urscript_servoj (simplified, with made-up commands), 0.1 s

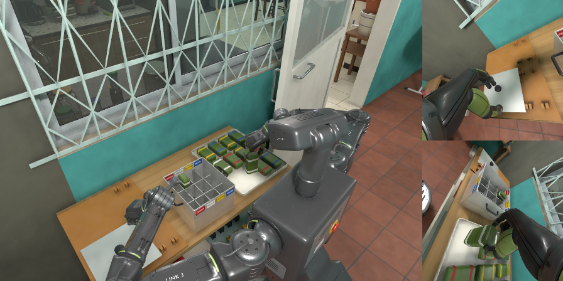R joints 84 85 -84 127 94 -52 -31, 391 -276 200, 22 -12 -97, 41 91 -2, 33, tips 15 14 124, 15 79 125, 6 45 62, -10 42 56, -22 41 51. L joints 94 71 -91 131 56 -83 79, 432 282 219, 1 0 -100, -96 -28 -2, 50, tips 15 -14 124, 24 -79 125, 7 -79 125, -10 -40 66, -22 -39 60. Torso joints 338. Base. Camera -184 574 1089, 55 -56 -62, -72 -70 -1
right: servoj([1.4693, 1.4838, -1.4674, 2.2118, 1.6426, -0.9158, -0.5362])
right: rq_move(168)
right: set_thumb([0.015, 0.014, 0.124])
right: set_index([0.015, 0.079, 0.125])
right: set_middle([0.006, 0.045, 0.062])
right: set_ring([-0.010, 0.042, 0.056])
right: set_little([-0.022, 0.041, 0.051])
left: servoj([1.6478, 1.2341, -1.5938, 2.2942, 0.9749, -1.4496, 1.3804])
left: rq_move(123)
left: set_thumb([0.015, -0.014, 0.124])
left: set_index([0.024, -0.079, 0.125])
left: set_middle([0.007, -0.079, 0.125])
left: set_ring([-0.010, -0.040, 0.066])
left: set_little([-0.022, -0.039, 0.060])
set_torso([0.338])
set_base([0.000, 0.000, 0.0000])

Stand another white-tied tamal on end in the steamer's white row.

right: servoj([1.5771, 1.4000, -1.4589, 2.2801, 1.5003, -1.0154, -0.1368])
right: rq_move(208)
right: set_thumb([0.015, 0.022, 0.124])
right: set_index([0.016, 0.070, 0.124])
right: set_ring([-0.011, 0.043, 0.056])
right: set_little([-0.021, 0.041, 0.051])
left: servoj([1.6363, 1.2348, -1.5874, 2.2945, 0.9693, -1.4484, 1.3807])
left: set_little([-0.021, -0.039, 0.059])
set_torso([0.340])
set_base([0.000, 0.000, -0.0001])
